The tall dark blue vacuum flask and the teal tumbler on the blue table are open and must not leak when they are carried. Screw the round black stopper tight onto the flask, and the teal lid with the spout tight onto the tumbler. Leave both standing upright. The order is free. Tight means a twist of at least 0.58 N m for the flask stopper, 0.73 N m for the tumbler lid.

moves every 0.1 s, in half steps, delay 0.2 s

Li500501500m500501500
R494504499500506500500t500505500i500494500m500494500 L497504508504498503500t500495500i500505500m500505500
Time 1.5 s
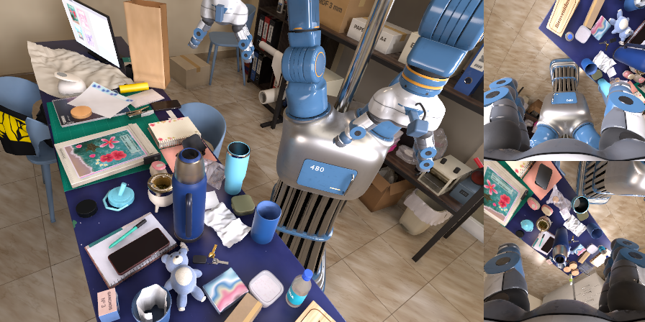C541 R492568432500600500598500478115t500428616i515570617m485570617e536512496 L569573352500600500402500522114t500572616i515429617m485429617e617528412

R484514497500514500500t500511500i500488500m500488500 L493510517509494506500i500505500
R469528493498528500500t500511500i500489500m500489500 L485518532517486509500t500495500i500505500m500505500
R451542488498546500500t500504501i500499500m500499500 L476530549526478512500t500496500i500504500m500504500
R436556483498560500500t500509501i500494501m500494501 L469540566536472518500t500498501i500502501m500502501
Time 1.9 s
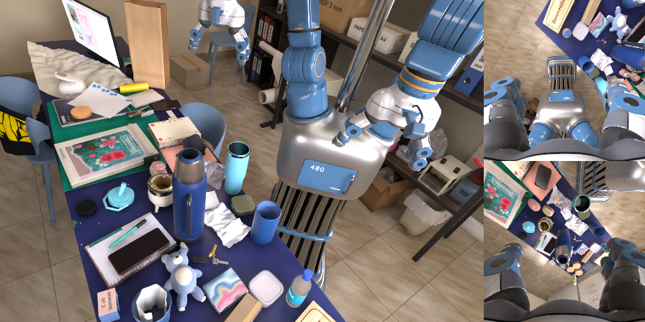C541 R490570432500600500596500471104t500435617i515562618m485562618e536512495 L568575355497600505402496519110t500568616i515434618m485434618e618528412

R424566479496570499500t500503499i500497499m500497499 L465548577541466523500t500490503i500507502m500507502
R418570478496576501500t500505500i500495500m500495500 L462550583544462526500t500498500i500501500m500501500
R416572480496578501500t500512501i500490501m500490501 L462552585546462526500t500491501i500507501m500507501
R416574480496578501500t500500499i500500499m500500499 L462552585546462526500t500486501i500511501m500511501
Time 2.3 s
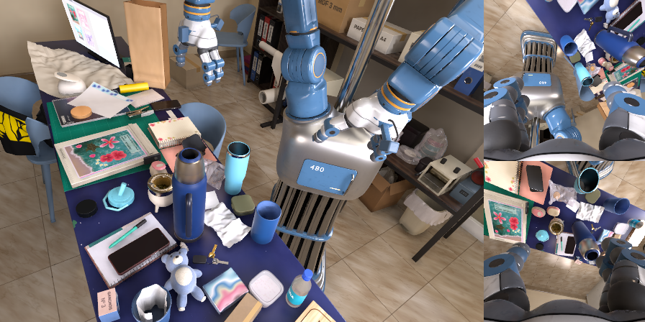C541 R475583428500600498572498430092t500442617i515557618m485557618e529513486 L561584370479594529402481493100t500562618i515439619m485439619e622526412

R416572478496578501500t500497499i500502499m500502499 L459552587547462524500t500503499i500498499m500498499
R416572478496578501500 L459552587547464524500t500507498
R416572478496576501500t500496499 L461554587546464526500i500493498m500493498
R416572478496576501500 L461554587546462526500
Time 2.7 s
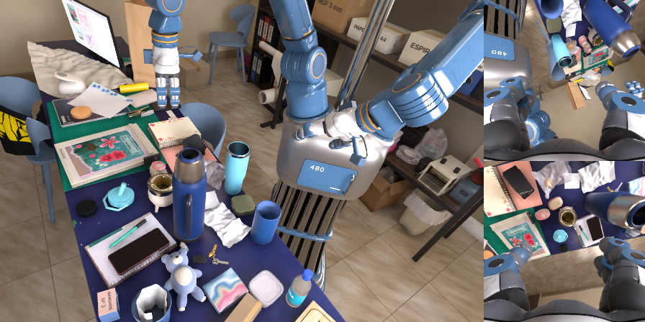C541 R457599423498600496520496402088t500444617i515555618m485555618e517519473 L552596389453573549414473458090t500556618i515443619m485443619e628525412

R416572478496578501500 L461554587546462526500
R416574478496578501500 L462554585544462526500
R416574478494578501500 L462554585544462526500
R422566479496572501500 L464552581543466523500
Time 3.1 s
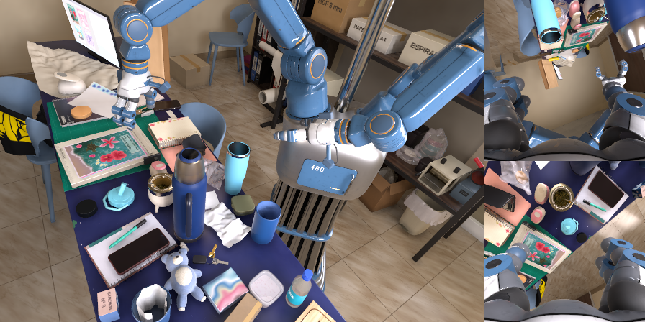C541 R438615419496600495463494407093t500442616i515557617m485557617e504530460 L544608408427544553435479427102t500563616i515438618m485438618e632529406

R432558481496562501500 L470546572537470520500
R448544485496548501500 L477534553528476515500
R465530490498534502500 L484522536518482511500
R481514495498518502500 L492512521509490506500
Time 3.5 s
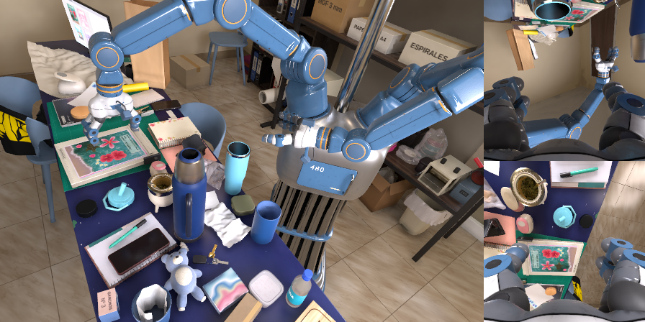C541 R422629415494600495422492438093t500441616i515557617m485557617e493548449 L536619424411517542457496410102t500563616i515438617m485438617e630545391

R494504499 L498506510
hold
R502498500500500500500
hold
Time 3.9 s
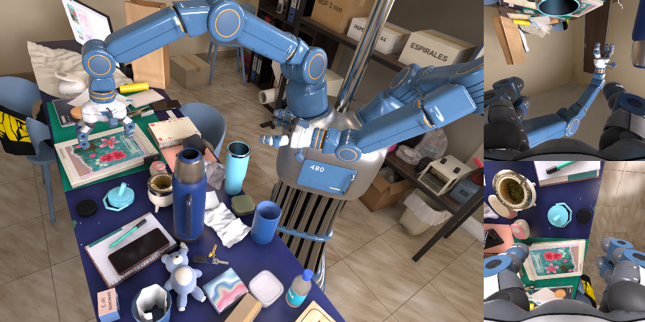C541 R419632414493600495416491447093t500441616i515557617m485557617e490555447 L535621428408511537463500407102t500563616i515438617m485438617e627553388

R500500500
R500504500 L500502500
R500512500e500512500 L500512500e498510502
R500524500e500526500 L500524500e498524502
R500536500e500536500 L500534502e500536502
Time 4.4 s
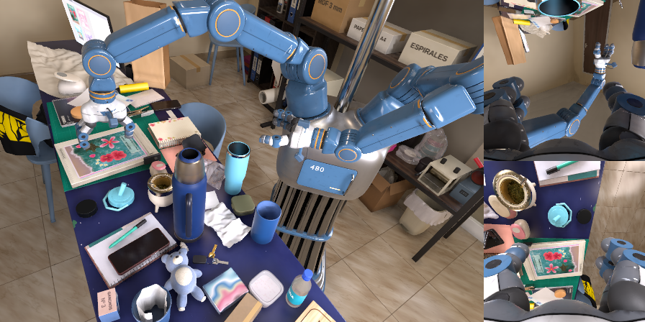C541 R419633414493600495415491447093t500441616i515557617m485557617e490555446 L535621428408511537463500407102t500563616i515438617m485438617e627553388

R500544500e500540500 L500544500e498544498
R502546502e498542500 L502548500e496548497
R502546502e500542500 L500546500e496546497
R500542500e500542500 L500542502e498542500
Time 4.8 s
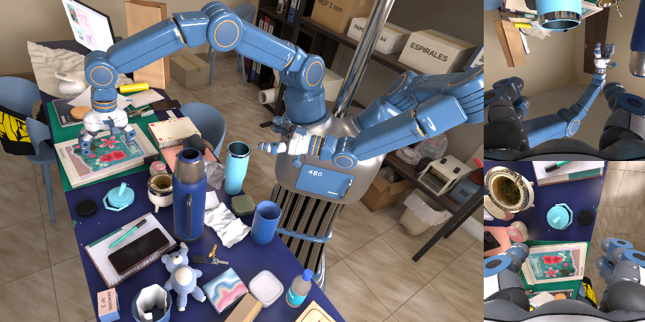C541 R419640414493600495415491447093t500441616i515557617m485557617e490562446 L535629428408511537463500407102t500563616i515438617m485438617e626560387

R500540500e500542500 L500540500e500540500
R500540500e500542500 L502540500e500540500
R500536500e500540500 L502538500e500538500
R500536500e500538500 L500538500e500540500
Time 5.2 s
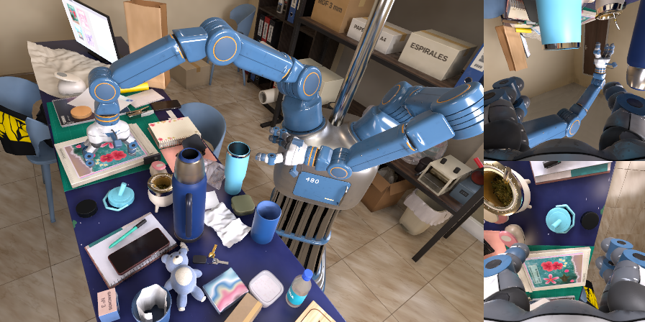C541 R419650414493600495415491447093t500441616i515557617m485557617e490571446 L535639428408511537463500407102t500563616i515438617m485438617e626570387

R500536500e500538500 L500536500e500538500
R500538500e500538500 L500536502e500538500
R500538502e500538500 L500538502e498538500
R502538502e500538500 L500538500e500540500
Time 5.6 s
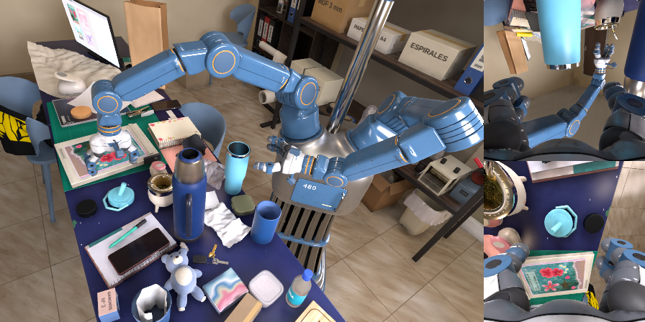C541 R419659414493600495415491447093t500441616i515557617m485557617e490580446 L535647428408511537463500407102t500563616i515438617m485438617e626579387

R502538500e500540500 L500538500e500540500
R500538500e500540500 L502538500e500540500
R500536500e500538500 L502536500e500538502
R500534500e500538500 L500534500e500536502
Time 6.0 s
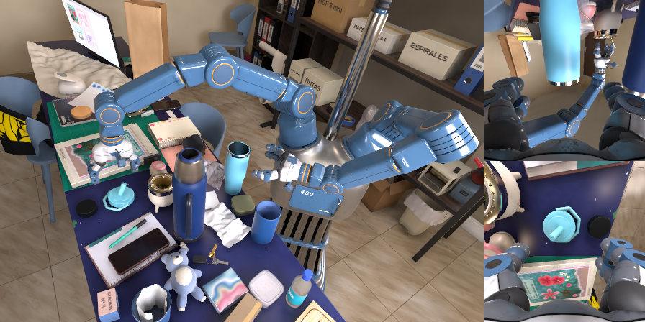C541 R419667414493600495415491447093t500441616i515557617m485557617e490588446 L535656428408511537463500407102t500563616i515438617m485438617e626587387

R500526500e502536500 L500528502e503530505
R500516500e502524502 L500516502e503518505
hold
hold
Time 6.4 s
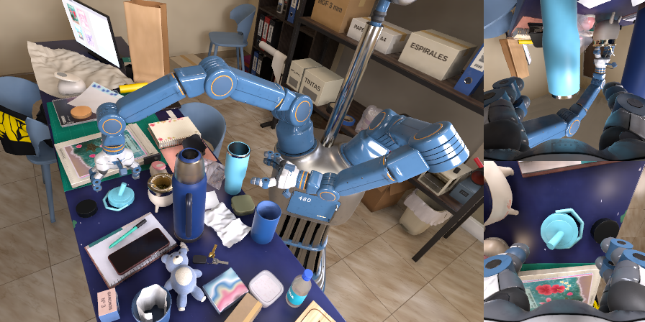C541 R419675414493600495415491447093t500441616i515557617m485557617e490597446 L535663428408511537463500407102t500563616i515438617m485438617e626595388

R500500502
hold
hold
R503504505 L491500503
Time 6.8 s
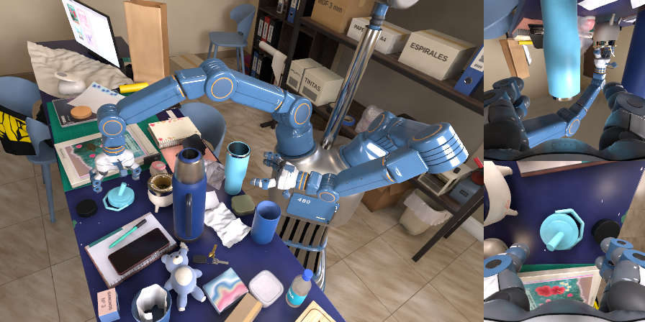C541 R419675414493600495415491447093t500441616i515557617m485557617e490598447 L535664428408511537463500407102t500563616i515438617m485438617e626595388

R507512507500498500500 L480502509
R505522507500496500500 L467502517
R505534507500496500500 L454502521
R503546505 L441504525
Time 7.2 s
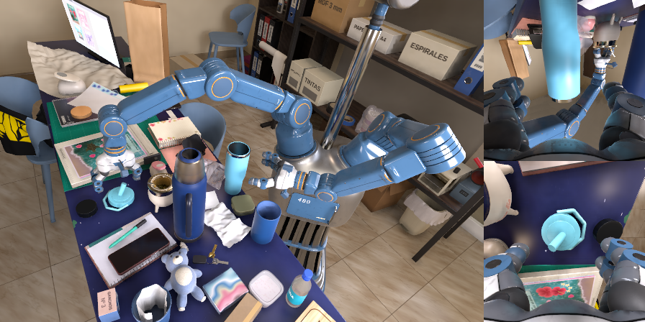C541 R419676414493600495416491447093t500441616i515557617m485557617e490597447 L533664429408511537463500407102t500563616i515438617m485438617e624596388

R500550502500498500500 L433504527
R498548500 L435504528
R496542499 L443504525
R498530500 L458502519
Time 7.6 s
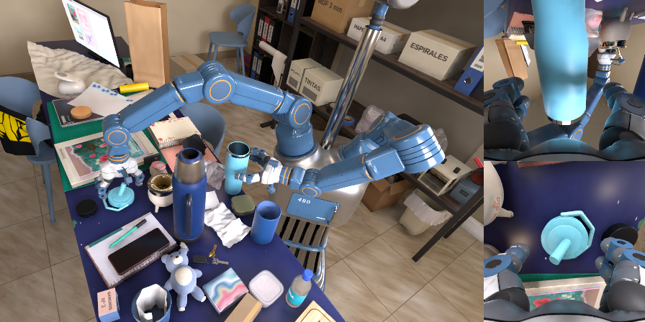C541 R420686415493600495417491445093t500441616i515557617m485557617e489600447 L520665434408511537462500407102t500563616i515438617m485438617e614599390

R500520500 L469500513
R500512500 L482502509
R500508500 L491502505
L496500501
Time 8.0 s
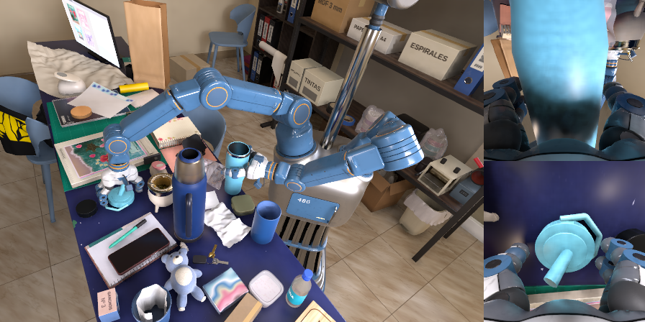C541 R419693415493600495417491445093t500441616i515557617m485557617e487605446 L510665438408511537463500407102t500563616i515438617m485438617e605602393

hold
hold
hold
Rt500505500i500495500m500495500 Lt500496500i500505500m500505500
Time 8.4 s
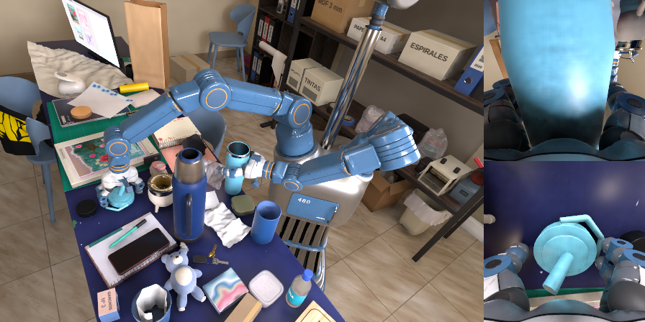C541 R419694415493600495417491445093t500441616i515557617m485557617e487606446 L509666439408511537463500407102t500563616i515438617m485438617e604602393

hold
R500500500t500505500i500495500m500495500 Lt500496500i500505500m500505500
Rt500505500i500495500m500495500 Lt500496500i500505500m500505500
Rt500505500i500495500m500495500 Lt500496500i500505500m500505500
Rt500505500i500495500m500495500 Lt500496500i500505500m500505500
Rt500505500i500495500m500495500 Lt500496500i500505500m500505500
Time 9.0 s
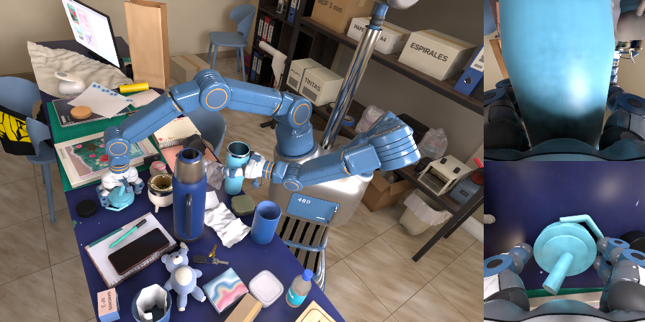C541 R419694415493600495417491445083t500447616i515552617m485552617e487606446 L509666439408511537463500407093t500559616i515443617m485443617e604602393

Rt500499500i500499500m500499500 Lt500496500i500505500m500505500
Rt500507500i500494500m500494500 Lt500496500i500505500m500505500
Rt500516498i500488499m500488499 Lt500496500i500505500m500505500
Rt500523496i500483498m500483498 Lt500496500i500505500m500505500
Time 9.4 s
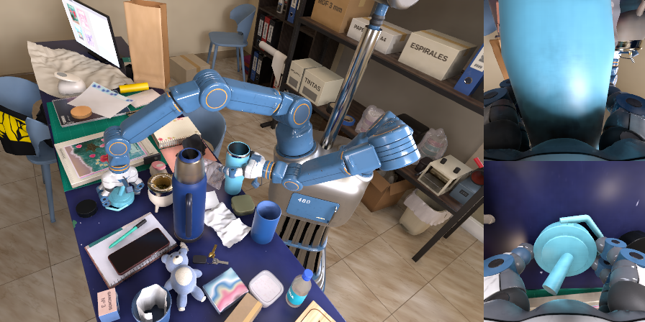C541 R419694415493600495417491445077t500449616i515549617m485549617e487606446 L509666439408511537463500407083t500554616i515449617m485449617e604602393

Rt500521496 Lt500496500i500505500m500505500
Rt500521496i499482497m501481497 Lt500496500i500505500m500505500
Ri499481497m501480497 Lt500496500i500505500m500505500
Lt500495500i500505500m500505500
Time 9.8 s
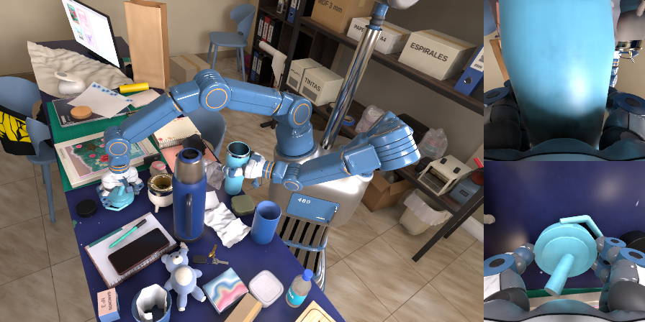C541 R419694415493600495417491445072t500453615i516547617m484548617e487606446 L509666439408511537463500407073t500550616i515454617m485454617e604602393

Li500505500m500505500
Lt500495500i500505500m500505500
Lt500495500i500499500m500505500
Lt500495500i500499500m500505500
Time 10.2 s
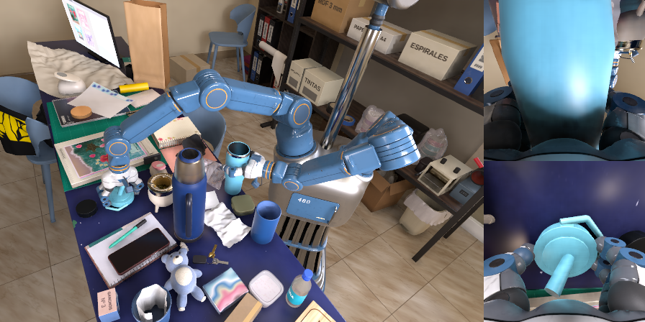C541 R419694415493600495417491445072t500453615i516547617m484548617e487606446 L509666439408511537463500407064t500545616i515459617m485459617e604602393

Lt500500499m500505500
Ri498482497m502480497 Lt500497499i500504499m500502499
Lt500489497i500510498m500508498
Lt500481495i500516497m500513496
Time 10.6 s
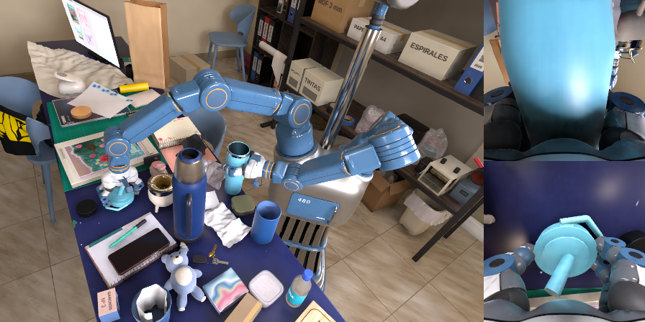C541 R419694415493600495417491445072t500453615i516547617m484548617e487606446 L509666439408511537463500407058t500542616i515459617m485463617e604602393

Lt500481494i500515496m500514496
Lt500481494i500516496m500516495
hold
Ri497482497m503480497
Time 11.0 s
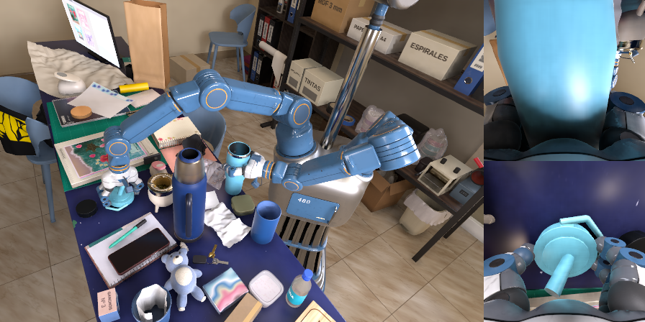C541 R419694415493600495417491445072t500453615i516547617m484548617e487606446 L509666439408511537463500407052t500538615i515462617m485465617e604602393

Lm500515496
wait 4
R500496500
R500488500
R504474503500494500500i496482497m504480497
R510456504500484500500
R521436508500472500500
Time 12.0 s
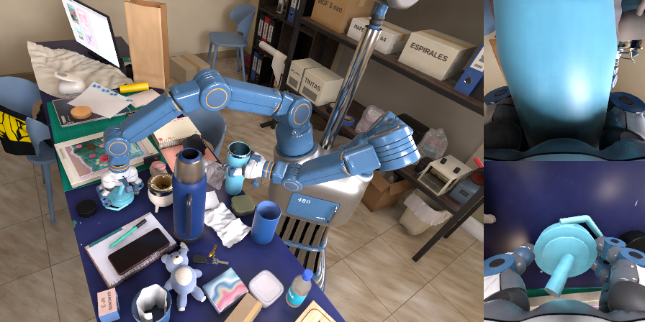C541 R419693415493600495417491445072t500453615i516547617m484548617e487605446 L509666439408511537463500407051t500538615i515463617m485466617e604602393

R536422514502458498500
R554416519502446498500
R569418524502434498500
R578420529502428498500
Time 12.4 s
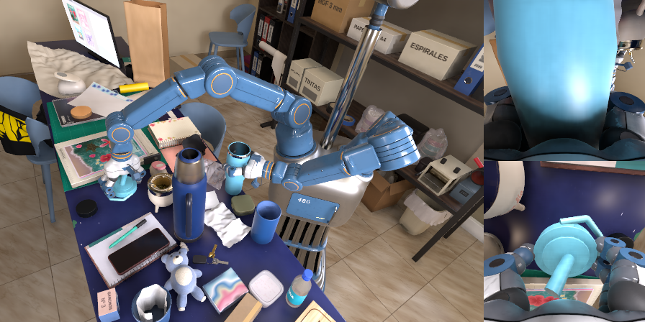C541 R424680417494600494430492429072t500453615i516547617m484548617e491594450 L509666439408511537463500407051t500538615i515463617m485466617e604602393

R584422530502424498500
R586424530502424498500
R586424530504424499500
R587426528504424499500i495482497
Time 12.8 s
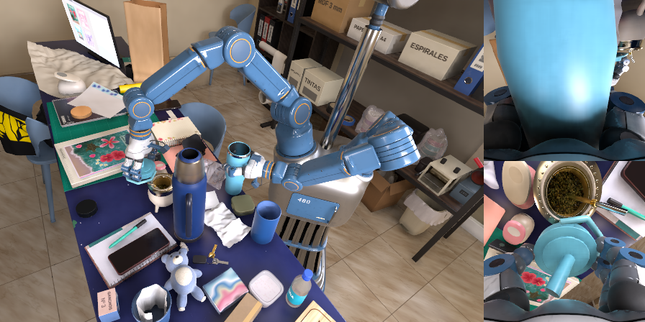C541 R440663422498600493476493403072t500453615i516547617m484548617e502575461 L509666439408511537463500407051t500538615i515463617m485466617e604602393

R589428527504424499500
R593436523504424499500
R601448517502422498500
R606458511502424500500
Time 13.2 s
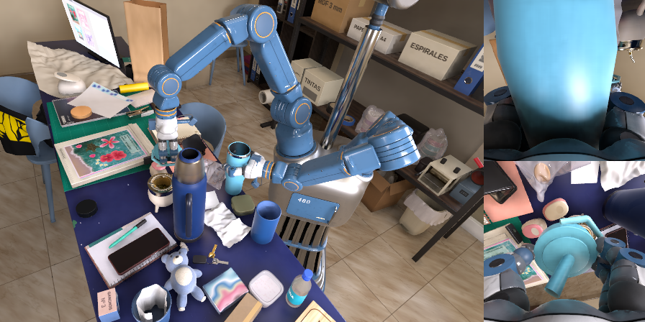C541 R459647428500600496533496406072t500453615i516547617m484548617e516562474 L509666439408511537463500407051t500538615i515463617m485466617e604602393

R612466506504424501500
R615472503502424500500
R615474503502424500500i495482497m505481497
R609476504502428500500
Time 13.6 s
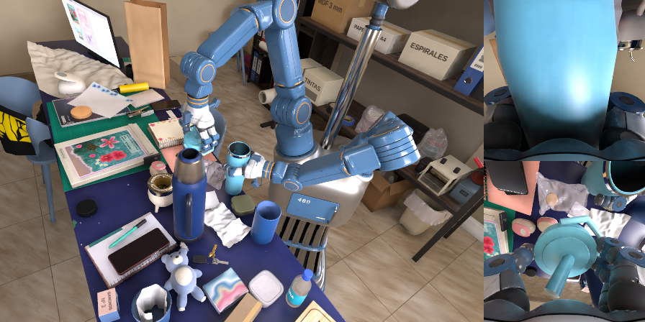C541 R482637431501600498579498439072t500453615i516547617m484548617e530556486 L509666439408511537463500407051t500538615i515463617m485466617e604602393

R597478502502436500500
R575484500500450500500
R551488500500466500500
R528494501500482500500
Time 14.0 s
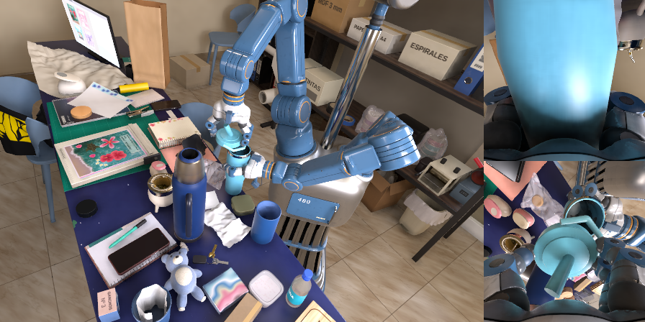C541 R505632431500600500599500488072t500453615i516547617m484548617e539555497 L509666439408511537463500407051t500538615i515463617m485466617e604602393

R512498500
R502498500500498498500
R500498500
hold
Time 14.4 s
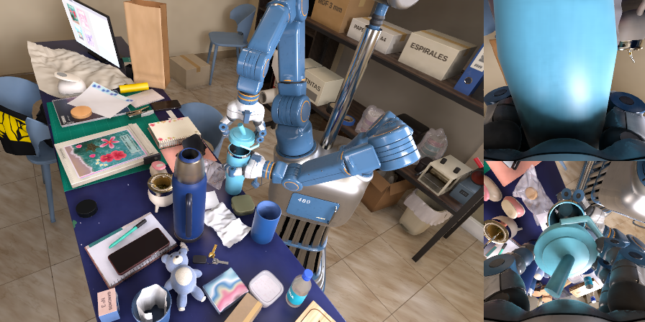C541 R513631431499600500600501504072t500453615i516547617m484548617e541555500 L509666439408511537463500407051t500538615i515463617m485466617e604602393

hold
R501508506
R500518512500502498500
R499530520501502496500
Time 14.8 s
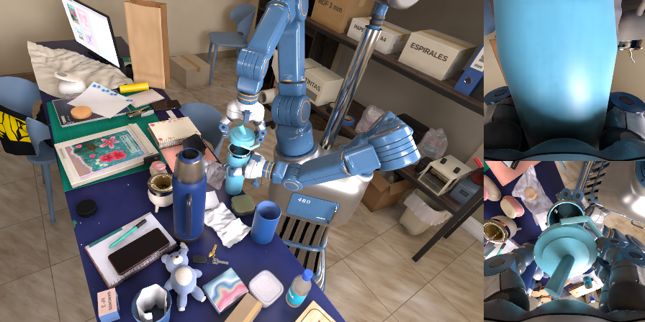C541 R513631431500600500600500505072t500453615i516547617m484548617e541555500 L509666439408511537463500407051t500538615i515463617m485466617e604602393

R500540526501500494500
R500542524499500496500
R499540516499502496500
R501534508
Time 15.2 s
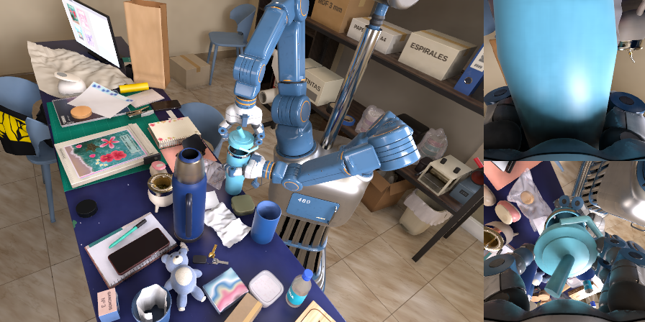C541 R513637435503600500600497504072t500453615i516547617m484548617e541555501 L509666439408511537463500407051t500538615i515463617m485466617e604602393

R500526502500500500500
R500516500
R500508500i494482497m506481497
hold
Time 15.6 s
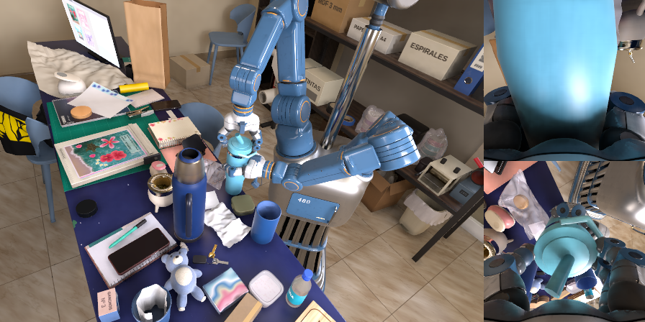C541 R513645437505600500600495504072t500453615i516547617m484548617e540555500 L509666439408511537463500407051t500538615i515463617m485466617e604602393

R500504500
hold
hold
R500504500500516500500
R500506500500536500500
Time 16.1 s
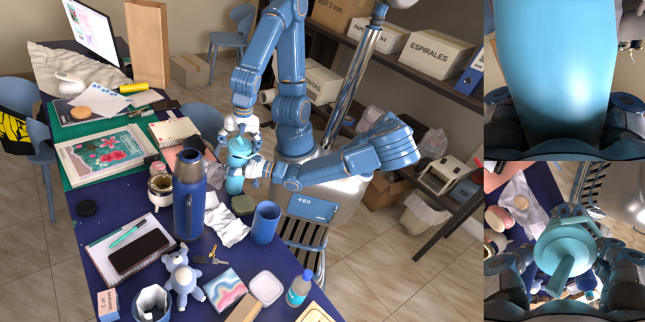C541 R513646437504600500600496504072t500453615i516547617m485548617e539555499 L509666439408511537463500407051t500538615i515463617m485466617e604602393

R502506500500556500500 Lt500482495m500515495
R502506502500574500500
R502506502500590500500 L500500502500498500500
R502506500500600500500e524494490
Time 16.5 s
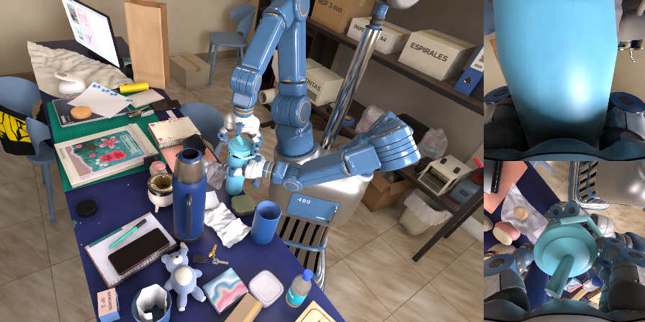C541 R513646437504600499596496473072t500453615i516547617m485548617e540555499 L509666439408511537462500407051t500538615i515463617m485466617e604603393

R502506500500606500500
R502506500500606500500
R502506498500606500500
R502506498500606500500
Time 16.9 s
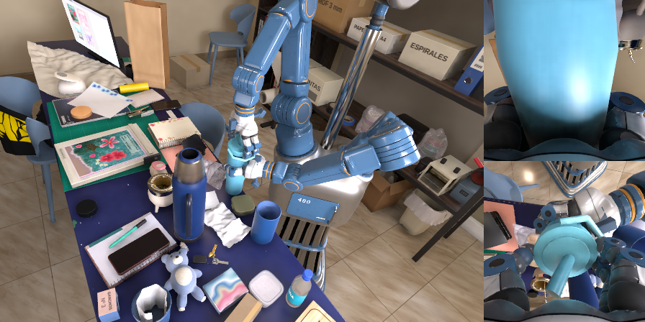C541 R513646438502600496552496415072t500453615i516547617m485548617e545554498 L509666439408510537463500407051t500538615i515463617m485466617e604603393

R502504498500606500500
R502504498500606500500e528492476
R502504498498606500500i492482497
R501504496498606500500
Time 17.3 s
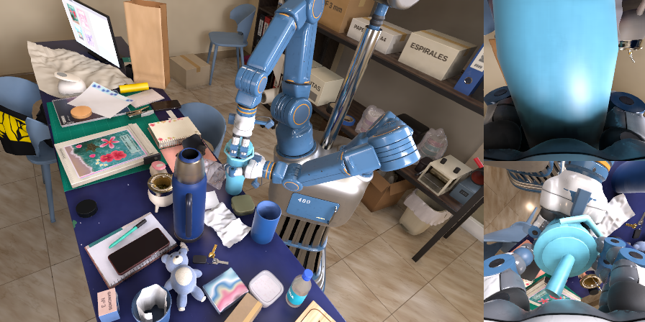C541 R514646437499600496476496403072t500453615i516547617m486548617e550553496 L509666439408510537463500407051t500538615i515463617m485466617e604603393

R501504496500606500500
R501504496500606500500e528496464
R501504496500606500500
R499504496500608502500
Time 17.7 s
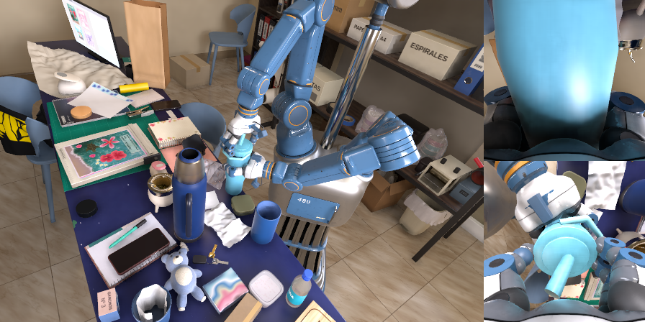C541 R514646437496600498414496449072t500453615i515547617m485548617e556551490 L509666439408510537463500407051t500538615i515463617m485466617e604603393

R498504498500606502500
R498504498500606500500e532502453
R496504497500606500500
R498504498500606502500
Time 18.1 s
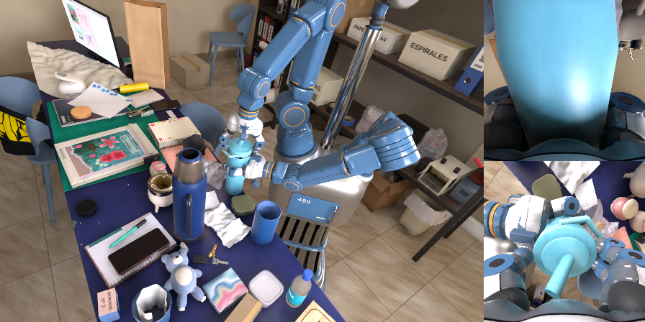C541 R514646437496600501403496525072t500453615i515547617m485548617e562551482 L509666439408510537463500407051t500538615i515463617m485466617e604603393

R498504498500606502500
R498504500500604500500
R496504499500592500500e528512438
R498504500500578500500
